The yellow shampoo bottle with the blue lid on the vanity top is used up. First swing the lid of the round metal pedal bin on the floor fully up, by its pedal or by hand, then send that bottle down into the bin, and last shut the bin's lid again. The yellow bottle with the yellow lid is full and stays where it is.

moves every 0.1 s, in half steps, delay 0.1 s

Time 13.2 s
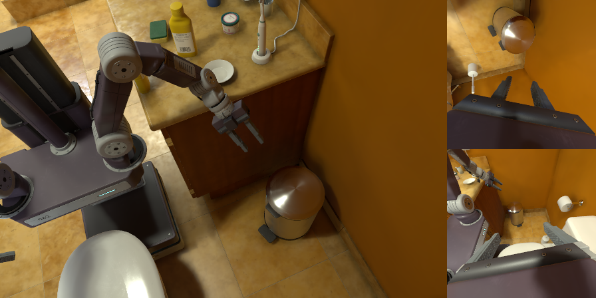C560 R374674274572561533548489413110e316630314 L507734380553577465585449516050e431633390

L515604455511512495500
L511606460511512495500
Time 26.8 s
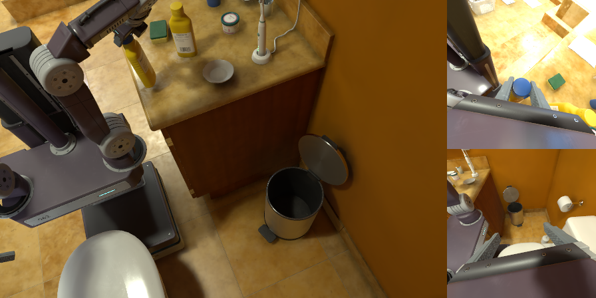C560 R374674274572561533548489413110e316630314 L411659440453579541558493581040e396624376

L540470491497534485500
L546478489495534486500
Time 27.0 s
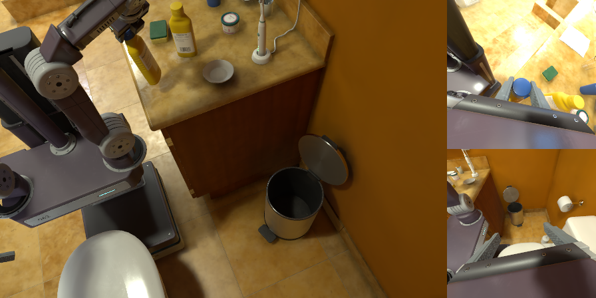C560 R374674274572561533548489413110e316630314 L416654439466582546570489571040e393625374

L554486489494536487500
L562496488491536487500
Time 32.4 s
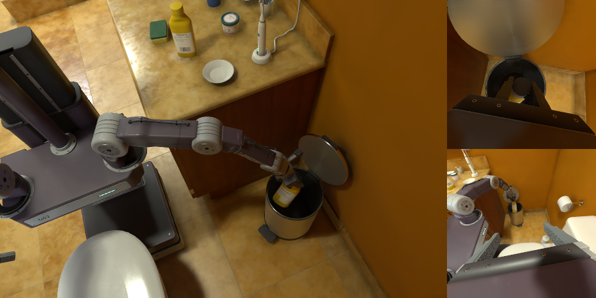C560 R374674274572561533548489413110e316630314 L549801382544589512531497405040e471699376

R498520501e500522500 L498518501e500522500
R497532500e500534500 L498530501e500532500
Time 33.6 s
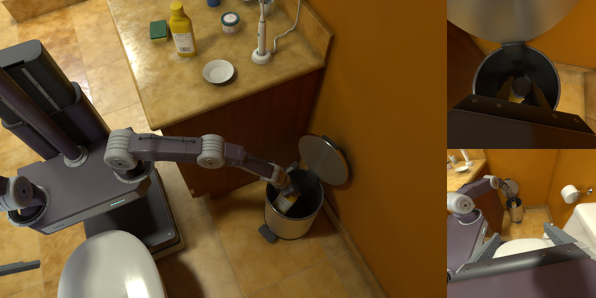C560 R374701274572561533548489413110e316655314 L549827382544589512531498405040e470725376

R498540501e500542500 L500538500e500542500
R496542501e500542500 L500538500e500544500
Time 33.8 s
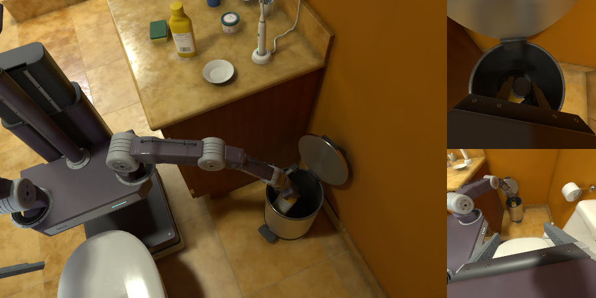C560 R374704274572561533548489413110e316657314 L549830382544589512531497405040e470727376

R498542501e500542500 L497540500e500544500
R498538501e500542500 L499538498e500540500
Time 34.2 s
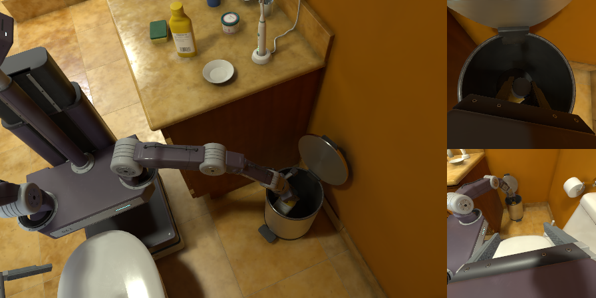C560 R374714274572561533548489413110e316668314 L549840382544589512531497405040e470738376

R497540500e500542500 L498538501e500542500
R498540501e500542500 L498538501e500540500
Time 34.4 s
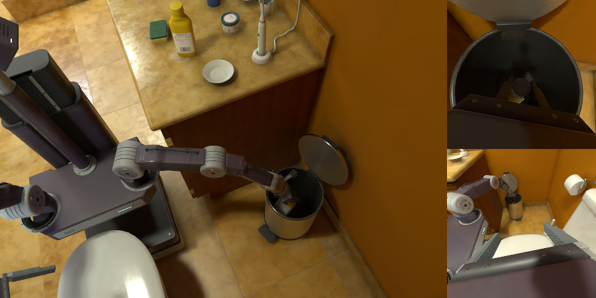C560 R374718274572561533548489413110e316673314 L549844382544589512531498405040e470743376

R498536501e500542500 L498534501e500536500
R498526501e500540500 L500526500e500528500
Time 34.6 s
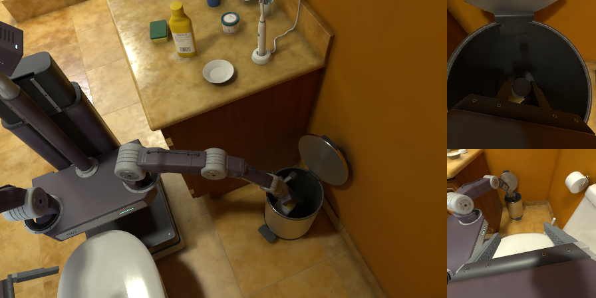C560 R374721274572561533548490413110e316675314 L549848382544589512531497405040e470745376

R497514500e500526500 L500514500
hold
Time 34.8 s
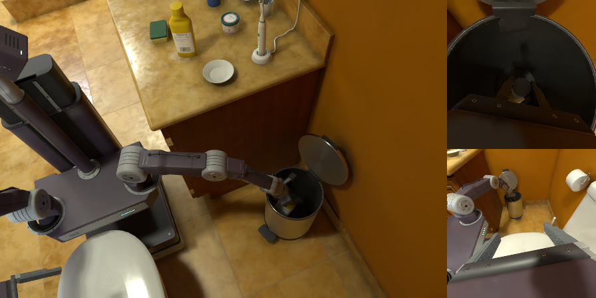C560 R374724274572561533548489413110e316679314 L549850382544589512531497405040e471748376

L497498500
hold
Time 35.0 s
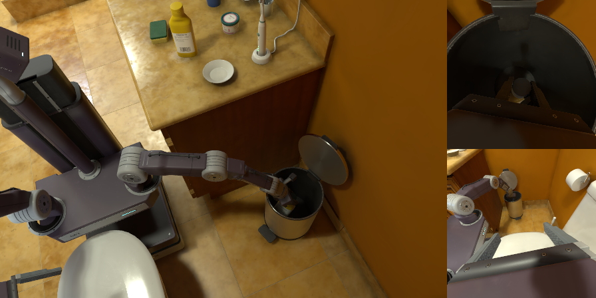C560 R374724274572561533548489413110e316680314 L549850382544589512531497405040e471749376

hold
R498500501 L500498500500502500528
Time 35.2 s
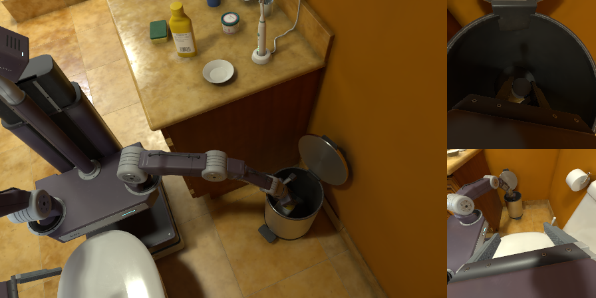C560 R374724274572561533548489413110e316680314 L549850382544589512531497405040e471749376

hold
L498498501500500500500
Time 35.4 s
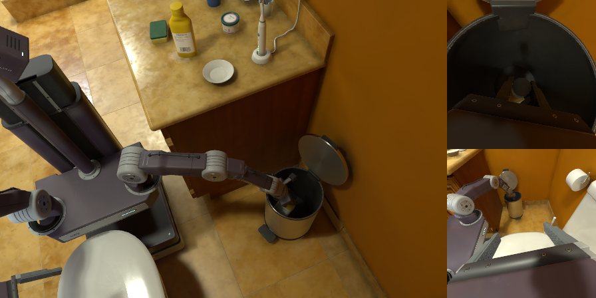C560 R374724274572561533548489413110e316680314 L549850382544589512530498405060e471749376

R498500501
hold
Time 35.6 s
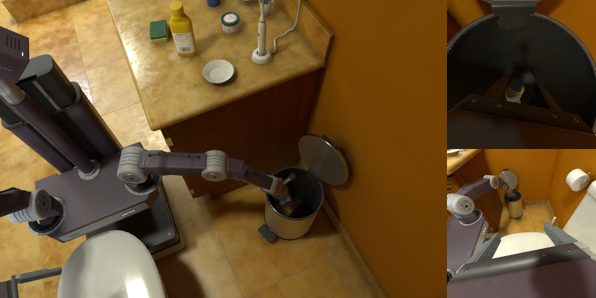C560 R374724274572561533548489413110e316680314 L549851382544589512530498405068e471749376

hold
hold
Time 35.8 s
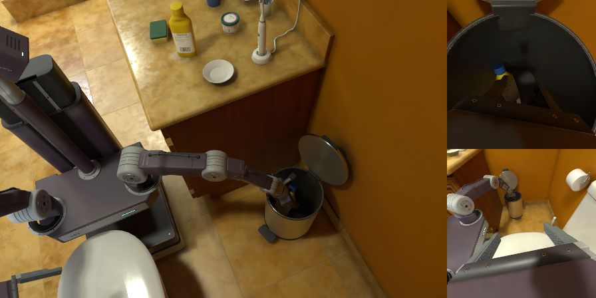C560 R374724274572561533548489413110e316680314 L549851382544589512530498405068e471749376

hold
hold
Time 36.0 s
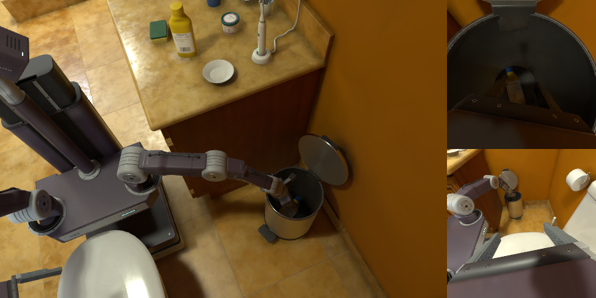C560 R374724274572561533548489413110e316680314 L549851382544589512530498405068e471749376

R498492501 L500492500
R498482501e500484500 L500482500e500486500
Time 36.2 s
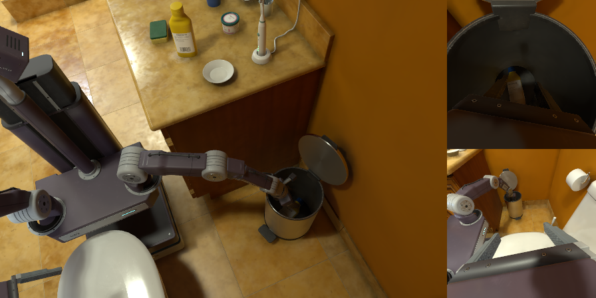C560 R374724274572561533548490413110e316680314 L549850382544589512530498405068e471748376

R497470500e500470500 L500468500e500472500
R497460500e500460500 L498458501e500462500
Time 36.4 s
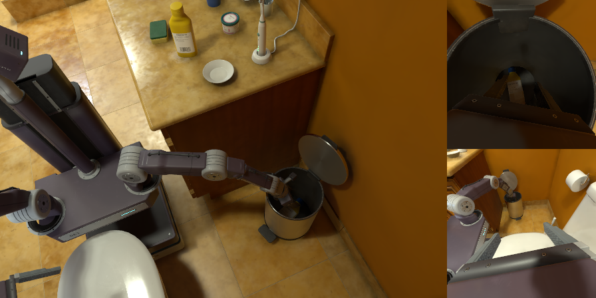C560 R374722274572561533548490413110e316679314 L549848382544589512530498405068e471747376

R497452500e500458500 L497450500e500454500
R498446501e500456500 L500444500e500448500
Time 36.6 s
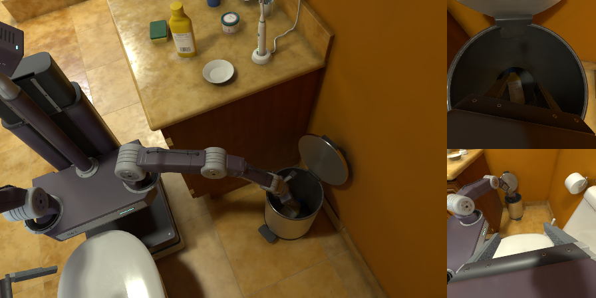C560 R374716274572561533548490413110e316673314 L549842382544589512530498405068e471740376

R498452501e500456500 L500448500e500452500
R498454501e500456500 L498452501e500456500
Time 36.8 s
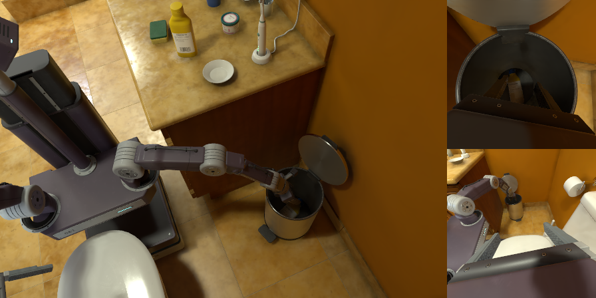C560 R374710274572561533548489413110e316668314 L549837382544589512530498405068e471735376

R498454501e500456500 L497454500e500456500
R498458501e500456500 L497458500e500460500
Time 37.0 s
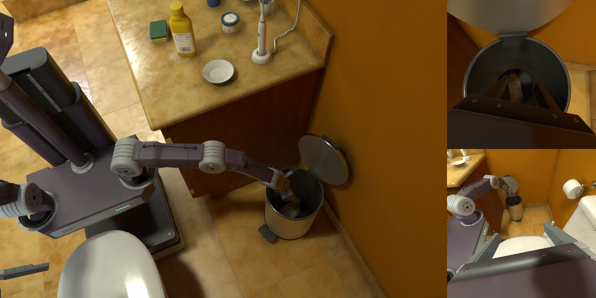C560 R374706274572561533548489413110e316663314 L549832382544589512530498405068e471730376

R497458500e500458500 L500458500e500462500
R497456500e500458500 L500454500e500458500
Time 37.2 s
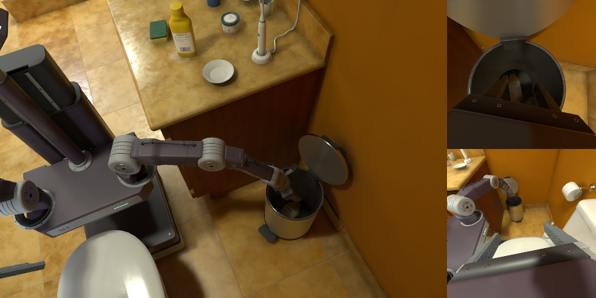C560 R374703274572561533548490413110e316661314 L549829382544589512530498405068e471728376

R498458501e500458500 L498456501e500458500
R498458501e500458500 L498456501e500458500
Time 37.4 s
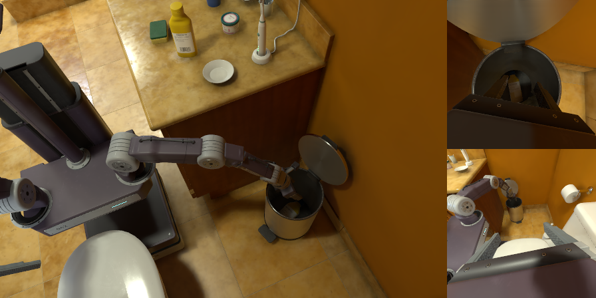C560 R374697274572561533548489413110e316655314 L549823382544589512530498405068e471721376

R498456501e500458500 L498456501e500458500
R497456500e500458500 L500454500e500458500
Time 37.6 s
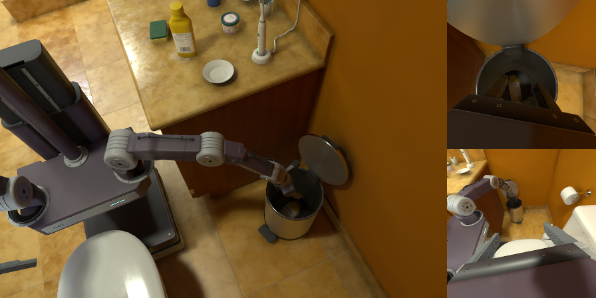C560 R374692274572561533548489413110e316650314 L549819382544589512530498405068e471717376

R497458500e500458500 L499456498e500460500
R498460501e500458500 L497458500e500462500
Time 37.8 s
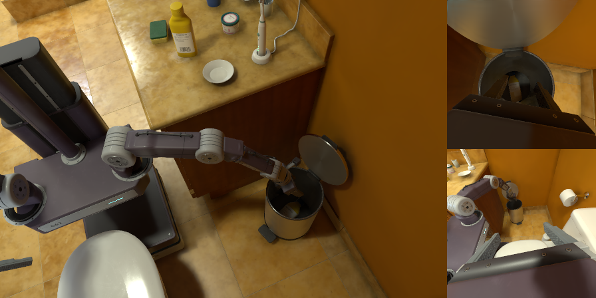C560 R374688274572561533548489413110e316646314 L549814382544589512530498405068e471712376

R498458501e500458500 L498458501e500460500
R498456501e500458500 L498456501e500460500
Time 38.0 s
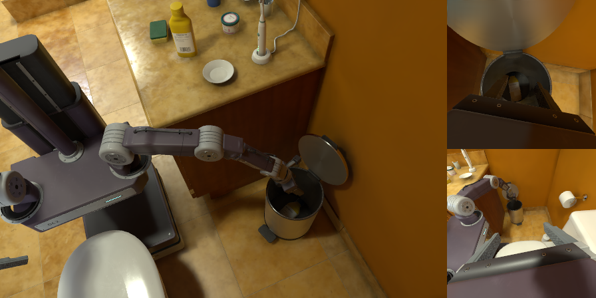C560 R374684274572561533548490413110e316641314 L549810382544589512530498405068e471708376

R497458500e500458500 L500456500e500460500
R497460500e500458500 L500458500e500462500
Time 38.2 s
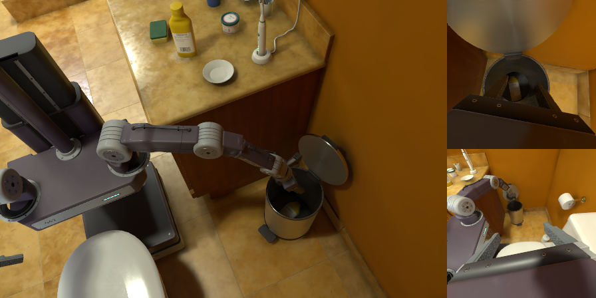C560 R374679274572561533548489413110e316637314 L549806382544589512530498405068e471704376

R498468501e500458500 L497466500e500468500
R498478501e500466500 L497476500e500478500
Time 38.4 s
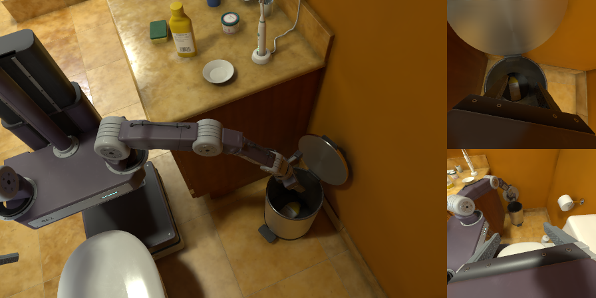C560 R374676274572561533548489413110e316635314 L549803382544589512530498405068e471702376

hold
hold
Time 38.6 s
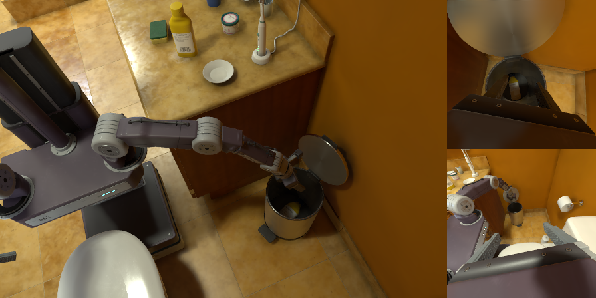C560 R374675274572561533548489413110e316630314 L549801382544589512530498405068e471699376

hold
hold
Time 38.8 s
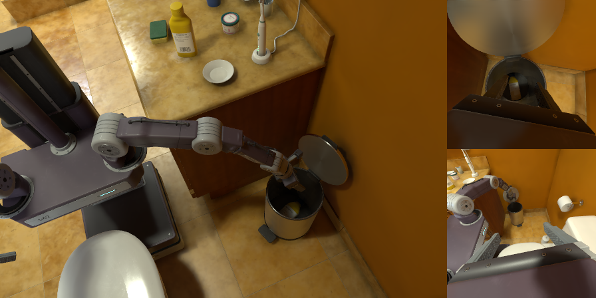C560 R374675274572561533548489413110e316630314 L549801382544589512530498405068e471699376

hold
L507482510505506497470
L514466520511514495500
